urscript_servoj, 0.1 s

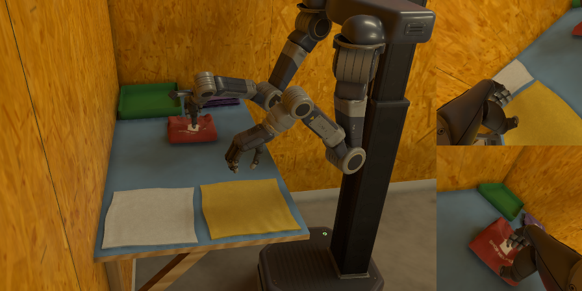R joints -20 38 -13 71 -39 -115 89, 526 -134 894, 3 -12 -99, 26 -96 13, 48, tips 15 15 124, 21 78 125, 4 78 125, -13 79 122, -28 81 109. L joints 63 -2 -41 135 14 -93 -17, 378 260 944, 9 0 -100, -100 0 -9, 35, tips 15 -22 124, 21 -72 126, 4 -72 126, -13 -72 121, -28 -74 109. Torso joints 599. Base. Camera 505 1215 1564, -5 -86 -50, -100 6 -1
servoj([-0.3474, 0.6642, -0.2214, 1.2467, -0.6862, -2.0127, 1.5524]) # right
rq_move(127) # right
set_thumb([0.015, 0.015, 0.124]) # right
set_index([0.021, 0.078, 0.125]) # right
set_middle([0.004, 0.078, 0.125]) # right
set_ring([-0.013, 0.079, 0.122]) # right
set_little([-0.028, 0.081, 0.109]) # right
servoj([1.0968, -0.0404, -0.7091, 2.3534, 0.2385, -1.6264, -0.2979]) # left
rq_move(162) # left
set_thumb([0.015, -0.022, 0.124]) # left
set_index([0.021, -0.072, 0.126]) # left
set_middle([0.004, -0.072, 0.126]) # left
set_ring([-0.013, -0.072, 0.121]) # left
set_little([-0.028, -0.074, 0.109]) # left
set_torso([0.599])
set_base([0.000, 0.000, 0.0000])

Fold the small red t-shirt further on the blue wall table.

servoj([-0.4002, 0.6878, -0.1411, 1.1439, -0.7226, -2.0097, 1.6497]) # right
rq_move(128) # right
servoj([1.0971, -0.0414, -0.7088, 2.3532, 0.2388, -1.6257, -0.2990]) # left
rq_move(161) # left
set_middle([0.004, -0.071, 0.125]) # left
set_base([0.000, 0.000, 0.0001])
